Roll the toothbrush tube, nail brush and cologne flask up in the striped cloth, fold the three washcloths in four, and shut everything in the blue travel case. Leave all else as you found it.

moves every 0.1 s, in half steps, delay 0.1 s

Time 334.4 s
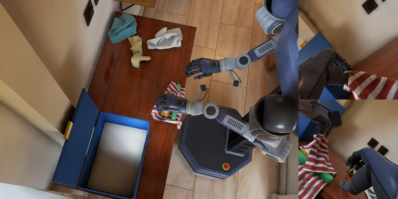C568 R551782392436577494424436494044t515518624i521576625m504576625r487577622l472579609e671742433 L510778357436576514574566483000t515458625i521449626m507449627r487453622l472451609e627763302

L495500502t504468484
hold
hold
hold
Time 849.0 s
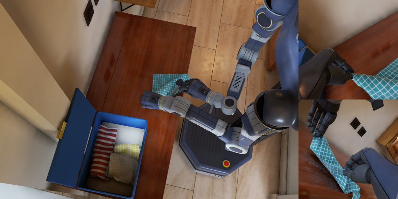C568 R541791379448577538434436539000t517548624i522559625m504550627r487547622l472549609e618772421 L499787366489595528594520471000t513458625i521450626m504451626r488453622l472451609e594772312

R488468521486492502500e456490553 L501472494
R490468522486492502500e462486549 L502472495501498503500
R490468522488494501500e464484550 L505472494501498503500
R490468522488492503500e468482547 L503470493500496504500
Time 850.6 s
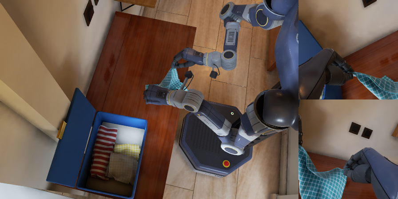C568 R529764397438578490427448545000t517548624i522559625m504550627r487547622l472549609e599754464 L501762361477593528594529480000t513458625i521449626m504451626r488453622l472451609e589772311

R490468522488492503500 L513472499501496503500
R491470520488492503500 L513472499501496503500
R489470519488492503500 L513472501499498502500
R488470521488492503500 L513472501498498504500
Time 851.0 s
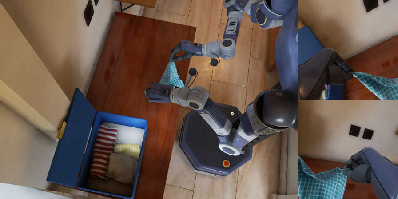C568 R526757401438575479426451545000t517548624i522559625m504550627r487547622l472549609e603746473 L504756361474592528593532482000t513458625i521450626m504452626r488453622l472451609e587772311

R488470521488492503500 L514472502500498504500
R489470519488492503500 L516472503501496503500
R491468520488492503500 L516472503501496503500
R488468521486492502500 L517472501500498504500
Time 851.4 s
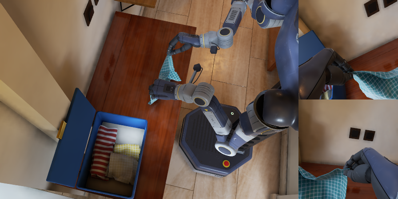C568 R523751405438571468424454545000t517548624i522559625m504550627r487547622l472549609e609738480 L506750362471592527593534484000t513458625i521450626m504452626r488453622l472451609e583772310

R488470521486492502500 L518474499501498503500
R489472519488492503500e508432530 L514476498501498503500
R495482511e493438525 L509484500
hold
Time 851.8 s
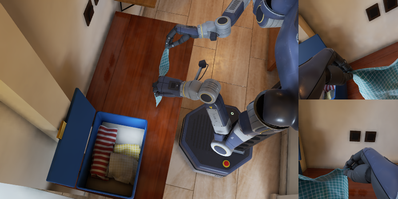C568 R521744410439566457422457545000t517548624i522559625m504550627r487547622l472549609e614726487 L510744362468591527592536486000t513458625i521450626m504452626r488453622l472451609e579771310

hold
L502500496
hold
hold
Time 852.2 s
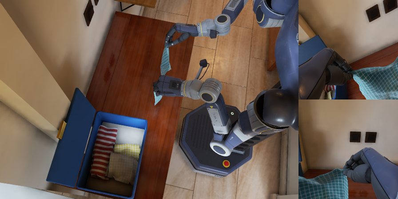C568 R521743410439566456422457545000t517548624i522559625m504550627r487547622l472549609e613723488 L510744363468591527592536486000t513458625i521450626m504452626r488453622l472451609e578771310

R501498498
hold
hold
hold
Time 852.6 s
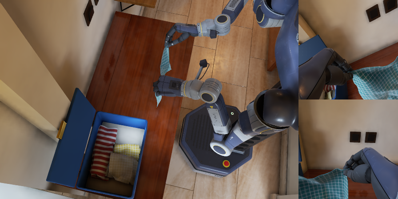C568 R520743410439566456422457545000t517548624i522559625m504550627r487547622l472549609e613723488 L510744362468591527592536486000t513458625i521450626m504452626r488453622l472451609e578771310

hold
hold
hold
hold
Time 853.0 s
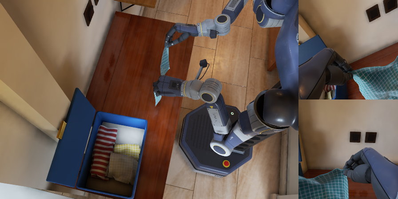C568 R520743410439566457422457545000t517548624i522559625m504550627r487547622l472549609e613723488 L510744362468591527592536486000t513458625i521450626m504452626r488453622l472451609e578771310

hold
hold
hold
hold
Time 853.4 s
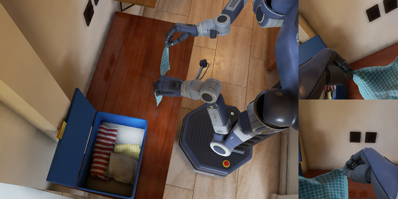C568 R520743410439566457422457545000t517548624i522559625m504550627r487547622l472549609e613723488 L510744362468591527592536486000t513458625i521450626m504452626r488453622l472451609e578771310

R512520499 L510518493499500497500
R518540499 L515538491498500495500
R506540501 L504540495500500496500
R488534501 L488536501
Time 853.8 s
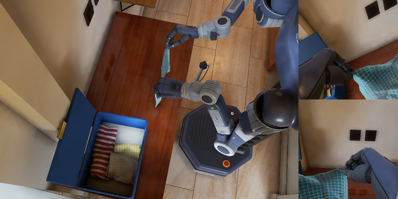C568 R522748410439566457422457545000t517548624i522559625m504550627r487547622l472549609e617726487 L511748362470592526593534486000t513458625i521449626m504452626r488453622l472451609e585772311

R479534503 L479534502
R476534504 L475534502
R471530506501500498500 L470530504
R466526507501498498500 L466528507
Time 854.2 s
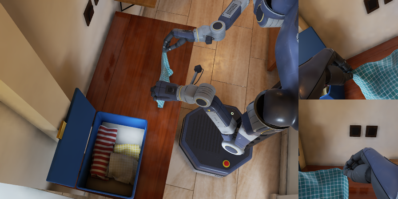C568 R518756411439566456422457545000t517548624i522559625m504550627r487547622l472549609e616730485 L507756362471592527593533486000t513458625i521449626m504451626r488453622l472451609e591772311

R464526508501498498500 L464526508
R461526509 L462528507
R461526509501500498500e477514492 L460528506
R462526507501498498500 L462528507
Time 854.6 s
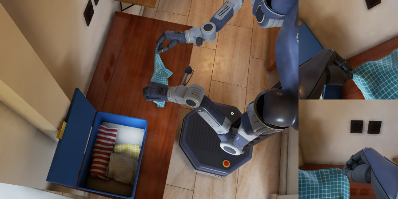C568 R510762413440567456420458544000t517549624i522559625m504550627r487547622l472549609e611731484 L499762364471592527593533486000t513458625i521449626m504451626r488453622l472451609e589772311

R462528507501498498500 L462526507
R461526509501500498500 L462526507
R461524509501500498500 L461526509
R459524508501498498500 L461526509e466494489
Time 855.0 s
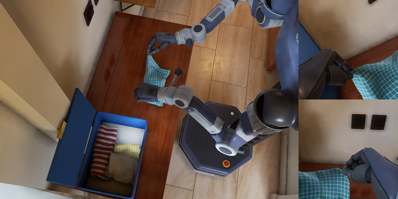C568 R500769415442569456419459543000t517549624i522559625m504550627r487547622l472549609e605733482 L489769366471592527593533486000t513458625i521449626m504451626r488453622l472451609e583772310

R458524510502498496500 L459524508e464494488
R459524508503498497500 L457524507
R459522508503498497500 L458524510
R459524508 L459524508
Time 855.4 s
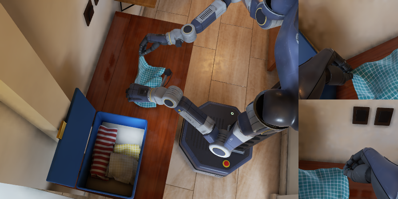C568 R491775417444570456418460541000t517549624i522559625m504550627r487547622l472549609e598733481 L480775369471592527593533486000t513458625i521449626m504451626r488453622l472451609e576771308

R458522510501500498500 L459524508
R464522508502498496500 L466522507
R493514501503498497500 L493514501
R522504495503498497500 L523504493
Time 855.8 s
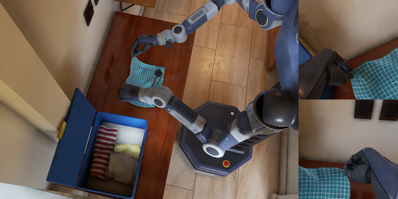C568 R481780419447572456416462539000t517549624i522559625m504550627r487547622l472549609e591733478 L471781371472592527593533486000t513458625i521449626m504451626r488453622l472451609e569769308

R537498491504498495500 L540500490
R539500491506498496500 L540502490
R537510491506498496500 L537510491
R537518491506498496500 L537520491
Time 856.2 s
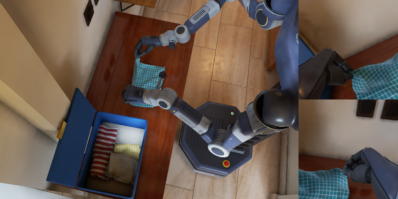C568 R488781418450575458414463536000t517549624i522559625m504550627r487547622l472549609e592731480 L477782369471592527593534486000t513458625i521449626m504451626r488453622l472451609e577771309

R537522491507496494500 L539524491
R538522489505496494500 L539522491
R535522490504498495500e515510500 L535522490
R533522491504498495500e516512499 L533522491
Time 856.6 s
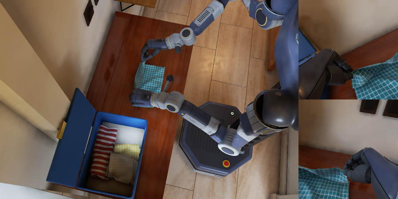C568 R496786416453579460412465533000t517549624i522559625m504550627r487547622l472549609e595731481 L485787367471592527593533486000t513458625i521449626m504451626r488453622l472451609e588772311

R530524492504498495500e512508499 L530524492
R527522493504498495500 L527522493
R518512495 L518514495
hold
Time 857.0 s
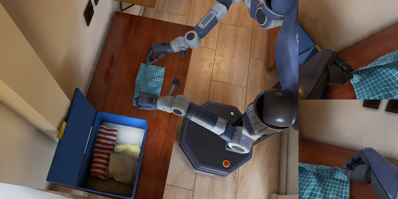C568 R503791415457582462411467531000t517549624i522559625m504550627r487547622l472549609e598733481 L492792366471592527593533486000t513458625i521449626m504451626r488453622l472451609e599772313

R501500498
hold
hold
L503498499
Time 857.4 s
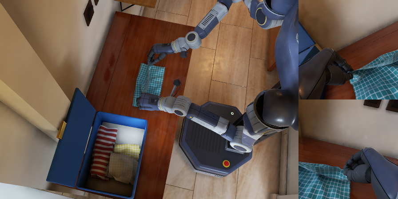C568 R503792414457582462411467530000t517549624i522559625m504550627r487547622l472549609e599733481 L492792366471592527593533486000t513458625i521449626m504451626r488453622l472451609e600772313

hold
L503498499
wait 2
R514500498504500500500 L514502498499500502500
R528502495508500501500 L528504495
R536504494510500502500 L533504495498500504500
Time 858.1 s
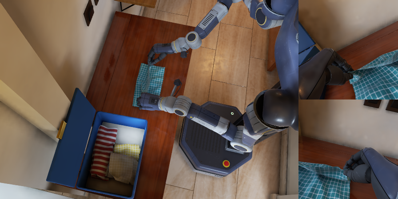C568 R504792414457582463411467530000t517549624i522559625m504550627r487547622l472549609e599733481 L493793366471592526593534486000t513458625i521449626m504451626r488453622l472451609e601772314

R536506494509502500500 L531504494
R528510495511502500500 L527510495498498504500
R522514495513500501500 L522514495498498504500
R522514495511500500500 L521516497498500504500
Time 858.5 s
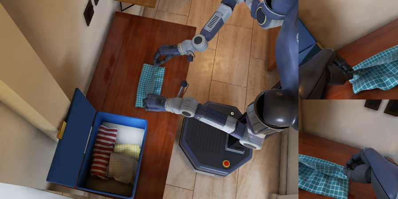C568 R511794414456584470411464528000t517549624i522559625m504550627r487547622l472549609e602735481 L500794365468591525592536486000t513458625i521450626m504451626r488453622l472451609e611770316

R522514495512500499500 L520514496498500505500
R518514495511500500500 L518514495
R513516495508500501500 L512516497501500503500
R510516498506502501500 L508516497501500503500
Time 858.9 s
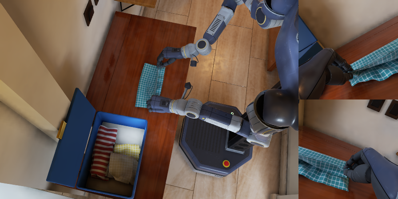C568 R516797413456587477411461525000t516549624i522559625m504550627r487547622l472549609e603737480 L504797364466591524591538485000t513458625i521450626m504451626r488453622l472451609e617768318

R510514498506502501500 L508514497501498503500
R505508498 L508508497
R503502497
hold
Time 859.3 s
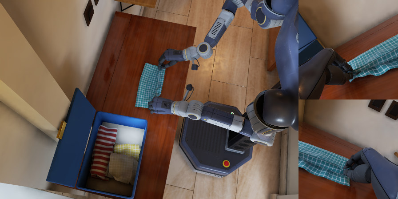C568 R517800413455587481412460524000t517549624i522559625m504550627r487547622l472549609e603739479 L505800364464590524591540486000t513458625i521450626m504451626r488453622l472451609e620767319

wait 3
L501500498
L498500499
hold
hold
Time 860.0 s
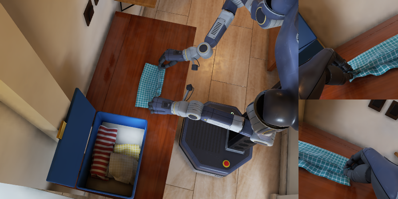C568 R517800413455587481412460524000t517549624i522559625m504550627r487547622l472549609e603739478 L505800364464590524591540486000t513458625i521450626m504451626r488453622l472451609e620767319

hold
R507500499502500505500 L506500496500500504500
R512502499504502511500 L511500496502500510500
R514504498505504513500 L512500497504498511500
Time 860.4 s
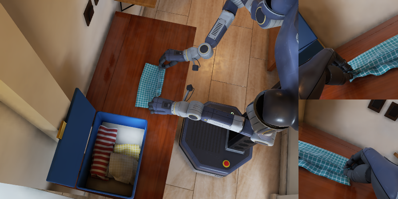C568 R518801413453586482413457524000t517549624i522559625m504550627r487547622l472549609e604739478 L505801363462589524590542486000t513458625i521450626m504451626r488453622l472451609e620767319

R515504496503504512500 L512502497502498510500
R512502497503504512500 L512502497502498510500
R511502496503504512500 L511502496502498510500
R508500497 L508500497
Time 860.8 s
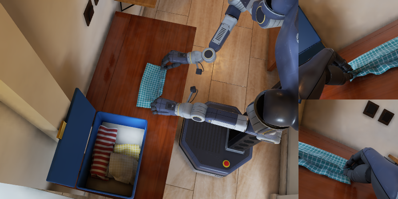C568 R520801413444581486418448525000t517549624i522559625m504550627r487547622l472549609e608744476 L508801363455586526586549489000t513458625i521450626m504451626r488453622l472451609e626764320

R505500498501500503500
hold
hold
R501498498
hold
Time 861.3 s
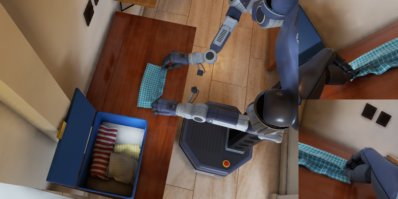C568 R521801412442580486420446526000t517549624i522559625m504550627r487547622l472549609e609745475 L508801363454585526586550489000t513458625i521450626m504452626r488453622l472451609e627764321

hold
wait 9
R503496499499500497500t502523488i498487494m500491494r500502500l500502500 L503496497501500498500t506471486i498515493m501508495r500498500l499498500
R505492498500498496500t500504497i499497498m499504499r500507500l499510501 L506492496500500496500t504489495i500498500m500495499r500493500l498493501
R505490498501498494500t499483501i499508500m500512499r499519502l499518501 L507490494498500495500t502512500i500485501m500485500r499481502l498480501
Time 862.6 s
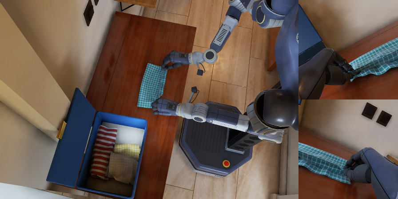C568 R521801412443581486419447526000t516549623i521559625m503550626r487548622l472550609e609744475 L508800363455585526586549489000t514458625i525452625m504451626r488452622l472450609e627764320

R505490498499498493500t500477501i500511500m500523501r500521501l500519500 L506492496498502495500t501522501i496478501m500483500r500481500l500480500
R505490498498498495500t499473501i500512501m501520500r501514500l501511499 L506492496500502496500t501525500i497484498m500485499l501486499
R505490498500498496500t499484500i500506500m501511499r501507498l501507499 L506492496500502496500t500513500i498490499m500489499r501492499l501493499
R505490498501500494500t499493500m501502499r500504499l501505500 L506492496498500495500t500503500m500495500r500495500l501496500
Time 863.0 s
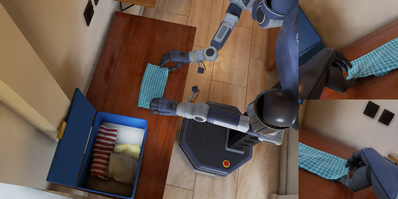C568 R522799412447583484416451525031t515525624i521571626m504572626r488569622l472569609e608742477 L510799362458587525588546488031t515477624i521431625m504432625r487432622l471430609e627764319

R505492498499500493500 L506492496498500495500t500499500i500499500l501497500
R505494498498498495500m500499500l500502500 L506494496500502496500
R505496498500498496500 L506496496500502496500
R505496498501498494500 L506498496499500493500
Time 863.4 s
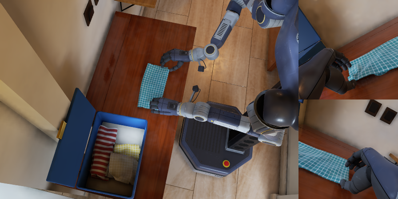C568 R523798412451586483414455524035t515522624i521571625m504572626r487572622l472574609e608740479 L511797362462589525590542486034t515478624i521429625m504429626r487428622l472426609e627764318

R505496498499498493500 L506496496499500493500
R507498499499498493500 L507496494498502495500
R510496498498498495500 L509496495498502495500
R514478502497498497500 L511480496499500493500
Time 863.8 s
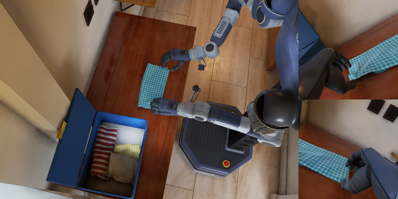C568 R525797412456588482411460523035t515522624i521571625m504572625r487572622l472574609e607738480 L512797361467591524592537485034t515478624i521429625m504429626r487428622l472426609e626764317

R518460508495500496500 L512462497499502488500
R520452509493500497500 L512454497498502486500e483508503
R519456506493498497500 L512456497497502488500
R512472503 L506474496
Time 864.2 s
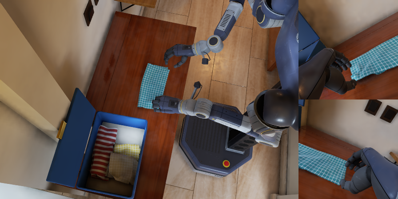C568 R528789414459588478410464524035t515522624i521571625m504572625r487572622l472574609e609731484 L515789360475594523594529484034t515478624i521429625m504429626r487428622l472426609e624765317

L503492499
hold
hold
hold
R506498507502502501500 L498498505496516498500t500504500i500495500m500495499r500495500l500496500
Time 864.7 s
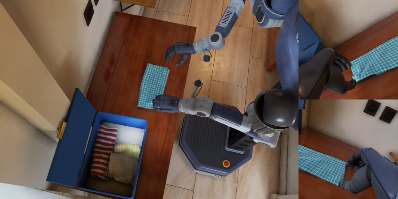C568 R529787414459588477410465524035t515522624i521571625m504572625r487572622l472574609e610728485 L515787360477595522595527483034t515478624i521429625m504429626r487428622l472426609e623766317

R510496516504504502500 L495498515495530498500t500506500i500494500r500494500l500494500
R511496518504504500500 L492498518495534498500t500505500m500495500l500495500
R511496518504502500500 L492498518493534497500
R511496518504502500500e520492505 L494496519493534497500
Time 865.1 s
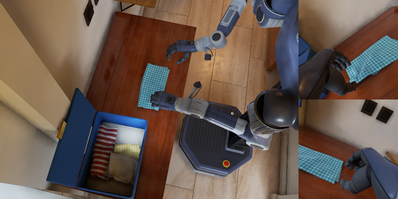C568 R531786417459589480410464525035t515522624i521571625m504572625r487572622l472574609e612727486 L514787364483596522589524462045t515483624i521423625m504424625r487423622l472421609e616769315

R511496518504502500500e521494503 L495496522495534498500
R513496519506504501500e515490505 L494496519495534498500
R514496517 L492496518493534497500
R512496517504502500500 L492498518493534497500
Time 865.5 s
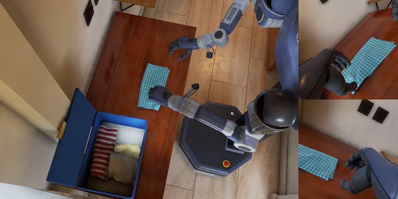C568 R533786422458589484411463526035t515522624i521571625m504572625r487572622l472574609e616724487 L513786368491597520577520439045t515483624i521423625m504423625r487423622l472421609e603772313

R511496518506502501500 L494498519495534496500
R511496518506504501500 L493496521495534496500
R511496518504504500500 L493498521495534498500
R511496518504502500500 L495502520494534499500
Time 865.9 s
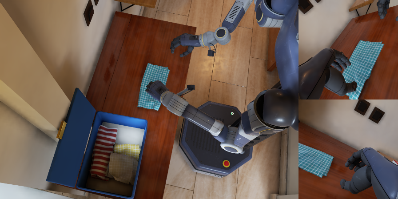C568 R536785427458590489412462526035t515522624i521571625m504572625r487572622l472574609e619722488 L511786373499599517558514420045t515483624i521423625m504423625r487423622l472421609e589772312

R512496517504502502500 L495504520495534502500
R512496517504504502500 L495506520494534504500
R512496517504504500500 L495508522494534504500
R508498510 L495508522495534502500
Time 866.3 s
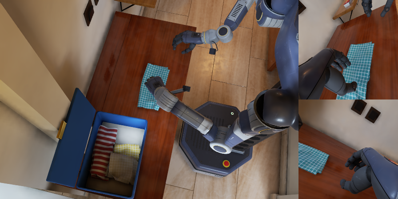C568 R538784431457590492412460527035t515522624i521571625m504572625r487572622l472574609e623719489 L510788378501599512534510407045t515483624i521423625m504423625r487423622l472421609e577771312

L495506522495532502500
L493506521494532504500
L495508520494534504500
L495508520495534502500
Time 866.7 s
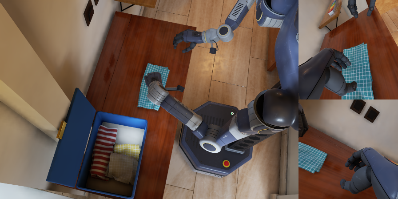C568 R538784432457590493412460527035t515522624i521571625m504572625r487572622l472574609e624718489 L508789383502600506509506401045t515483624i521423625m504423625r487422622l472421609e566768313

L495506522495534502500
L495506522494534504500
L495506520494530504500
L498504510497518503500
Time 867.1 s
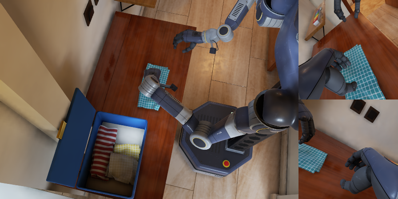C568 R538784432457590493412460527035t515522624i521571625m504572625r487572622l472574609e624718489 L507791388500600501482501402045t515483624i521423625m504423625r487422622l472421609e556763315

hold
L502498496500500500500
L502498496
L501502498
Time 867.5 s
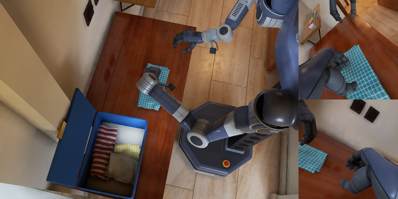C568 R539784432457590493412460527035t515522624i521571625m504572625r487572622l472574609e624718489 L506792389500600500477500403045t515483624i521423625m504423625r487422622l472421609e553761316

L501512498
L501520498
L501524498
L501524498
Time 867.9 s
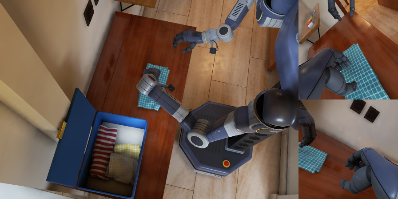C568 R538784432457590493412460527035t515522624i521571625m504572625r487572622l472574609e624718489 L506795389500600500477500403045t515483624i521423625m504423625r487422622l472421609e553762316

L499524497
L499522497
L499524497
L501522498
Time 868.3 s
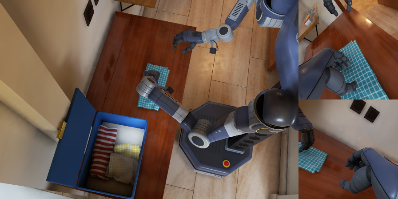C568 R538784432457590493412460527035t515522624i521571625m504572625r487572622l472574609e624718489 L506801389500600500477500403045t515483624i521423625m504423625r487422622l472421609e554762316

L501512498
hold
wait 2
L503502499
hold
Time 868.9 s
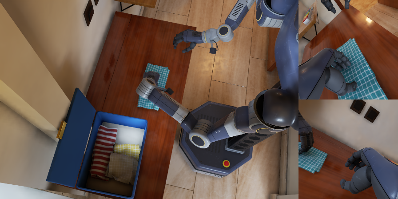C568 R538784432457590493412460527035t515522624i521571625m504572625r487572622l472574609e624718489 L506803389500600500477500403045t515483624i521423625m504423625r487422622l472421609e555763316

L501502498
L501502498
L501504498
hold
L502504496
Li500500501
hold
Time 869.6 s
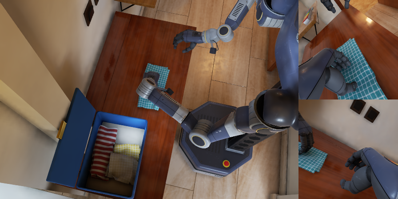C568 R539784432457590493412460527035t515522624i521571625m504572625r487572622l472574609e624718489 L506803389500600500477500403045t515483624i521423625m504423625r487423622l472421609e555763316

Lm499499501
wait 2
Lt500495500i500506500m500505500r500506500l500504500
hold
L502504496i500506500m500505500r500506500l500504500
L502504496t500496500i500507500m500505500r500506500l500504500
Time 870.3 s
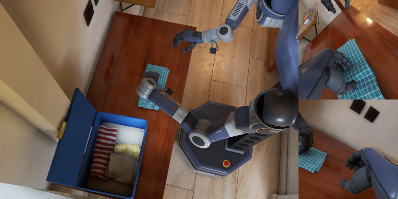C568 R539784432457590493412460527035t515522624i521571625m504572625r487572622l472574609e624718489 L506803389500600501477500403038t515480624i521427626m504427625r487428622l472424609e555763316

Li500507500m500505500r500506500l500504500
Lt500496500i500507499m500505500r500506500l500504500
L502504496t500496500i500507499m500505500r500506500l500505500
Lt500496500i500507500m500505500r500506500l500505500
